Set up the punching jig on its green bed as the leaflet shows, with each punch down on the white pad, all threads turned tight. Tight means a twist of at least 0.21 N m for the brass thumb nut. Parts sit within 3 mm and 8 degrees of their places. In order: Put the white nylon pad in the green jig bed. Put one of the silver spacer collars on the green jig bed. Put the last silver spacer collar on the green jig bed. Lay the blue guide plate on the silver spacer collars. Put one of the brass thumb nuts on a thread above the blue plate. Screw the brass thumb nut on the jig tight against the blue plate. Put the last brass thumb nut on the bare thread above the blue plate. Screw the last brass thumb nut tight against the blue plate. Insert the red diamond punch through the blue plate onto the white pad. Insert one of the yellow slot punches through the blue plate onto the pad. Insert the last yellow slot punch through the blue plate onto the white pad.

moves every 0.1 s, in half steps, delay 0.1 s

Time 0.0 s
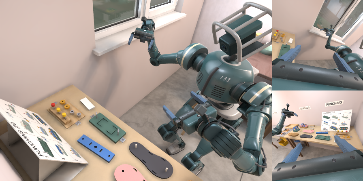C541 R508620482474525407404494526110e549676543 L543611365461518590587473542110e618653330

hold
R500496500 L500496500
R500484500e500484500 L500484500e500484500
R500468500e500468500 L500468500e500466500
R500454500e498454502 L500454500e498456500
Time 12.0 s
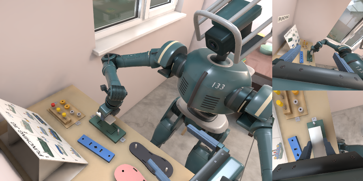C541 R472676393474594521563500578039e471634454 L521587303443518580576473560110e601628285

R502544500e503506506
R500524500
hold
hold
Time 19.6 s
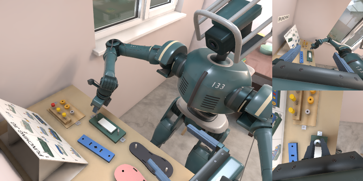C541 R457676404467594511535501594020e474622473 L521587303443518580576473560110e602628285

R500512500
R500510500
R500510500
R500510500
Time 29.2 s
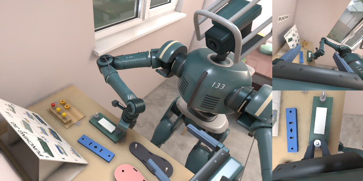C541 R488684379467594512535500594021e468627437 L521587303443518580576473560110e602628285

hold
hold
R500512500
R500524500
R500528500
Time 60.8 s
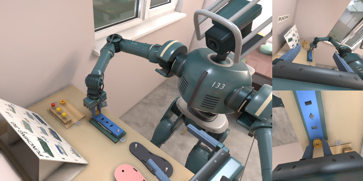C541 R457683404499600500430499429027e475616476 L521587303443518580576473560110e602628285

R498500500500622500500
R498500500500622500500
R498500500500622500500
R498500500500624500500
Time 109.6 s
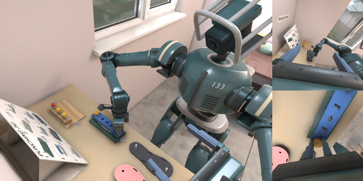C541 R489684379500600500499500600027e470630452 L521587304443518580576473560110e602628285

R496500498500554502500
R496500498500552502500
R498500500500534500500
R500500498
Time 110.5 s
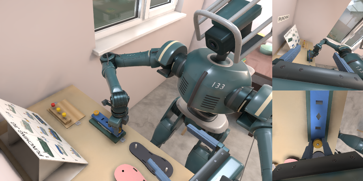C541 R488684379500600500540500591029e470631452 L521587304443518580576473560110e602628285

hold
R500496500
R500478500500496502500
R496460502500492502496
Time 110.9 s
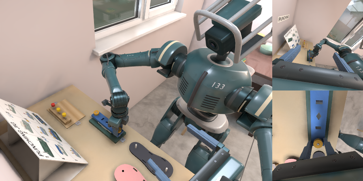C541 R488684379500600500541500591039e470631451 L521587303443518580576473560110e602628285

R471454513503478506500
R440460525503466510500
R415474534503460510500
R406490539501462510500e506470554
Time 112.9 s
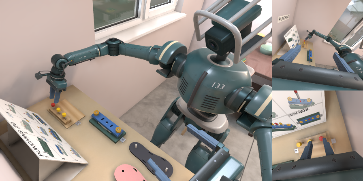C541 R400673414477593473425500566035e474620472 L521587303443518580576473560110e601628285

hold
hold
R500516498500500500497
R500530498500500500497
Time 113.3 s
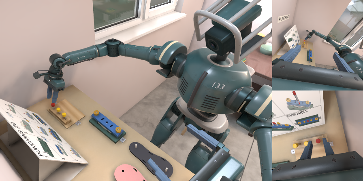C541 R398673414476593472422500563035e473621471 L521587303443518580576473560110e601628285

R500534498e497504494
R500530498e497502494
R500524498
R500524498
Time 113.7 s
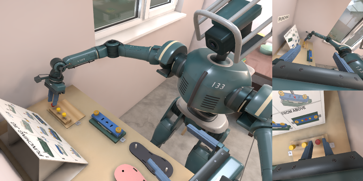C541 R397680414476593471422500563032e473622471 L521587304443518580576473560110e602628285

R498522498
R498520498
R500512498
hold
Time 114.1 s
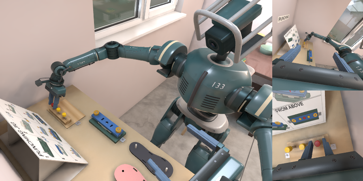C541 R397684413476593472422500563032e473624469 L521587303443518580576473560110e602628285

hold
hold
R500500500500500498468
hold
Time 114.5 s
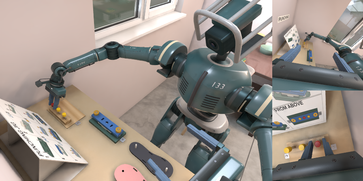C541 R397685413477593472422500563031e473624469 L521587303443518580576473560110e602628285

R500498500500500500500
hold
hold
hold
R500490500
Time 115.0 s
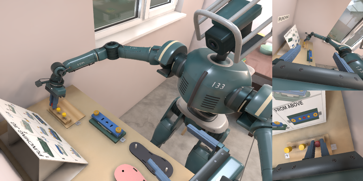C541 R397685413477593472422500563018e473624469 L521587303443518580576473560110e602628285

R500474500
R500456500500504500500
R498444500500512500500
R504432502502526500500
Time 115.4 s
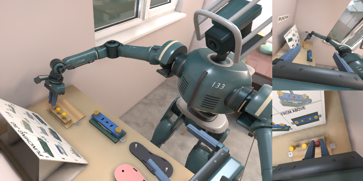C541 R397680413477593472423500564018e473622470 L521587303443518580576473560110e602628285

R518422496502540500500
R541436489500548500500
R570464480500550500500
R590490476500550498500
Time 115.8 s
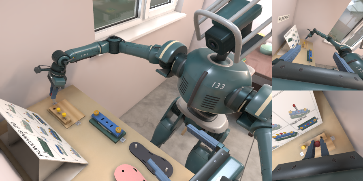C541 R401665412470593479442500582018e474617474 L521587303443518580576473560110e602628285

R597500473500550498500
R599502470500548498500
R599502470502546498500
R601502470502546498500
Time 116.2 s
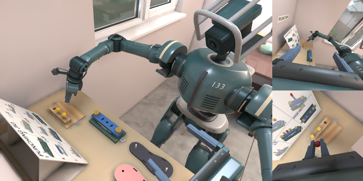C541 R421664406464593491475500597018e476617478 L521587303443518580576473560110e602628285

R601502470500548500500
R601500470500548500500e481502462
R601500470502548498500e478506450
R601500470502548498500
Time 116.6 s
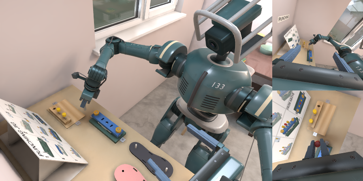C541 R445663400463593505514500599018e474618473 L521587303443518580576473560110e601628285

R603502470500548498500
R596508473500548500500e480506432
R582518476502546500500e482488432
R558528483502540498500e488488447
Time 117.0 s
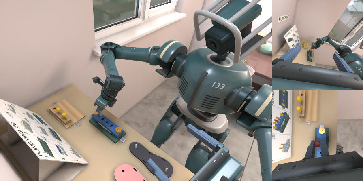C541 R464664394466593516543501590018e469620459 L521587303443518580576473560110e602628285

R531536492500530498500e495492470
R510532499500518498500e497496492
R502516502500508500500
R500504500
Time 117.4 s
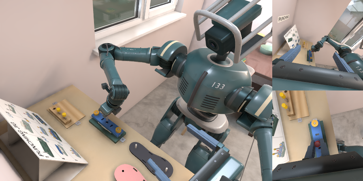C541 R472671392471593524563499578018e467618452 L521587304443518580576473560110e601628285

hold
hold
R500506498
R500510498498500500500
R500512498
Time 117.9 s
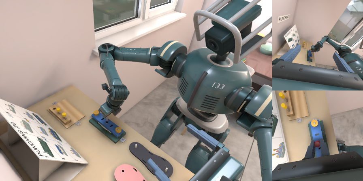C541 R472672392471593524563500578018e467618451 L521587303443518580576473560110e601628285

R500512500
R500512500
R500512500
R500518500
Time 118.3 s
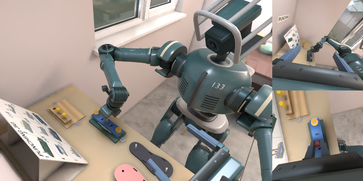C541 R472674392471593523563500578018e468619452 L521587303443518580576473560110e601628285

R500526500
R500524500
R500516500
hold
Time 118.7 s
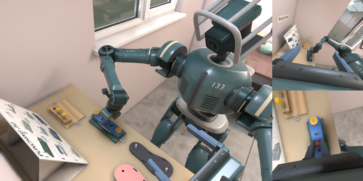C541 R472679392471593523563500578018e468621451 L521587303443518580576473560110e601628285

hold
R500502500500500500511
hold
hold
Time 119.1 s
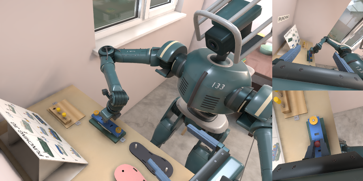C541 R472680392471593523563501578022e468622451 L521587303443518580576473560110e601628285

hold
R500496500
R500478500500496500500
R496460500500488500506
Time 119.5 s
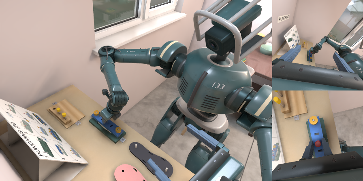C541 R472679392471593523563500578029e468622451 L521587303443518580576473560110e601628285

R478454503500472500500
R457460509500456500500
R429474514498446498500
R412490520498442498500
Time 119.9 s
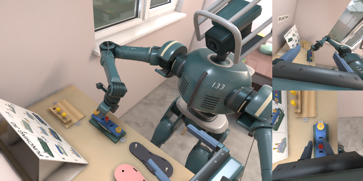C541 R466670393466593515542500591035e468618456 L521587303443518580576473560110e601628285

R402500523500440500500
R400502524500438500500
R400500524500438500500e523484556
R402500523498438500500
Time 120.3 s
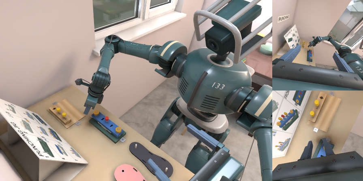C541 R445670398464593499499500600035e473615471 L521587303443518580576473560110e601628285

R404500523498440500500
R404500523500440502500
R404500523500438502500
R408504521500438500500
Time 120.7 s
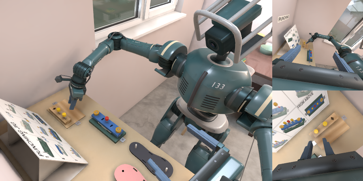C541 R424670403468593484456500590035e476614478 L521587303443518580576473560110e602628285

R419516517498440500500
R437526511498444502500
R466522506500464502500
R490508501
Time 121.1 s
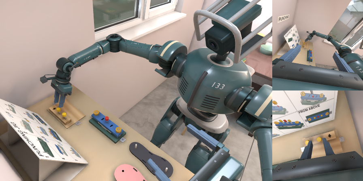C541 R408674407477593472424501565035e474615475 L521587303443518580576473560110e602628285

R500500500500498502500
hold
R500502500
R500514498
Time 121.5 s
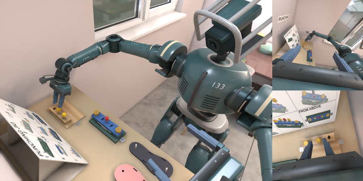C541 R408674407477593472422500563035e474615474 L521587303443518580576473560110e602628285

R498526496
R498530496
R498528496
R500524498
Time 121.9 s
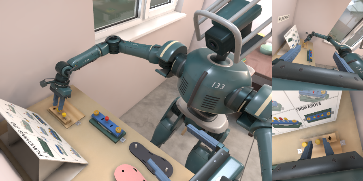C541 R407679406477593472422500563035e474617473 L521587303443518580576473560110e602628285

R498522498
R498520498
R500518498
R500512498
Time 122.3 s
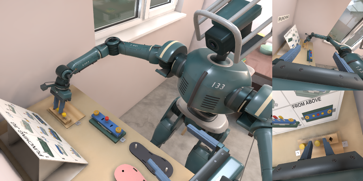C541 R407684406477593472422500563035e473618472 L521587303443518580576473560110e602628285

hold
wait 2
R500498502500500500465
hold
R500500500
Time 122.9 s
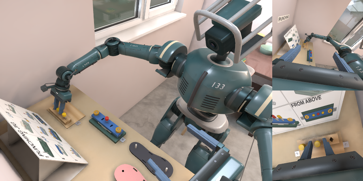C541 R407685406477593472422500563035e473619472 L521587303443518580576473560110e602628285

hold
hold
hold
R500490500
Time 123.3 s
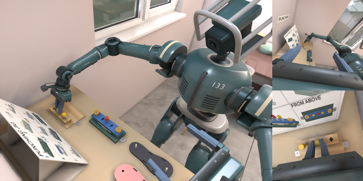C541 R407685406477593472422500563018e473619472 L521587303443518580576473560110e601628285

R500474500
R498454500500506500500
R500440500500516500500
R502426500500530500500
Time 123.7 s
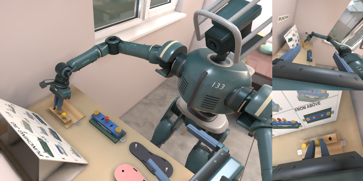C541 R407678406476593472424500565017e473617473 L521587303443518580576473560110e602628285

R504412502500544500500
R526422499502554500500
R559448491502558500500
R587478486500558500500e506486517
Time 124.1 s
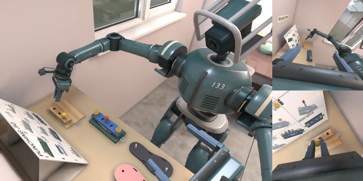C541 R409663406469593480446500584017e474613474 L521587303443518580576473560110e601628285

R601492484500556500500
R607500484500554498500
R609504483500556498500
R609504481500556498500
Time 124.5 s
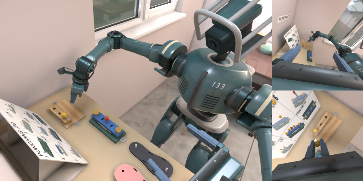C541 R432659402463593496489500599017e475611477 L521587303443518580576473560110e602628285

R609502481500556498500
R609502481502556498500
R609506483502556498500e477498440
R591520485500552500500e479500444
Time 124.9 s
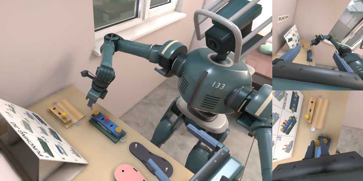C541 R452660399464593508525501597017e472612469 L521587303443518580576473560110e602628285

R557540491500548500500
R530554499502540498500
R510550501500528498500
R504536500500518498500
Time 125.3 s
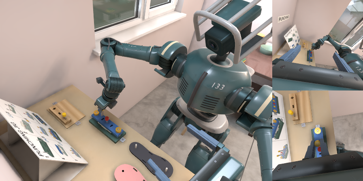C541 R466668397469593521559501581017e469614459 L521587303443518580576473560110e601628285

hold
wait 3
R500500500
R500502500
R500508500
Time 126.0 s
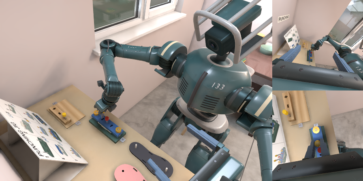C541 R466671397471593523563501578017e468616458 L521587303443518580576473560110e601628285

R500512500
R500510500
R500510500498500500500
R500510500
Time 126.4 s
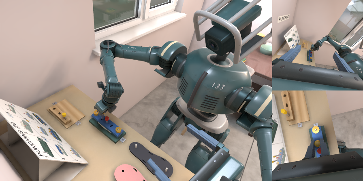C541 R466673397471593523563500578017e468616458 L521587303443518580576473560110e601628285

R500514500
R500522500
R500524500
R500518498
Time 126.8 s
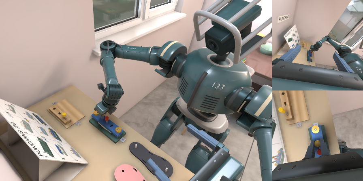C541 R466677397471593522563501578017e469618458 L521587303443518580576473560110e601628285

R500510500
R500504500
hold
hold
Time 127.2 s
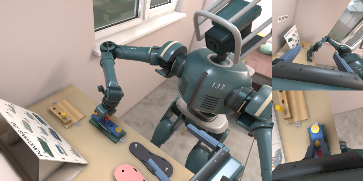C541 R466679397471593522563501578017e469619458 L521587303443518580576473560110e601628285

R500502500500500500511
hold
R500502500
hold
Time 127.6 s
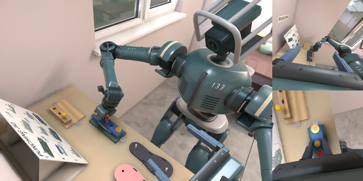C541 R466679397471593522563501578028e469619458 L521587303443518580576473560110e601628285

R500490500500498500500
R500470500500494500500
R492458499500480500506
R480458498500462500500
R462466500500450498500
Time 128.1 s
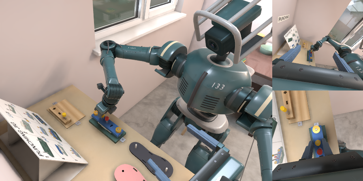C541 R466674397469593520558501582034e469617459 L521587303443518580576473560110e601628285

R442480503500444498500
R428494504500442500500
R422498503498440500500
R422500503500440500500e517492542
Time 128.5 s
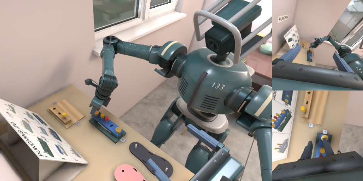C541 R456669397465593509527500596034e471614468 L521587303443518580576473560110e601628285

R422500505500438500500e514488535
R424500505500438500500
R422500503500440500500
R424500503500440500500
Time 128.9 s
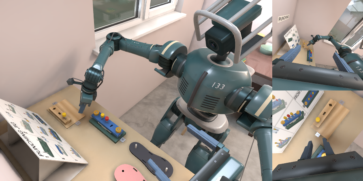C541 R438669398465593492477500597034e475613476 L521587303443518580576473560110e601628285

R426502505498438500500
R434508504498438500500
R448522500500440502500
R466524498500454502500
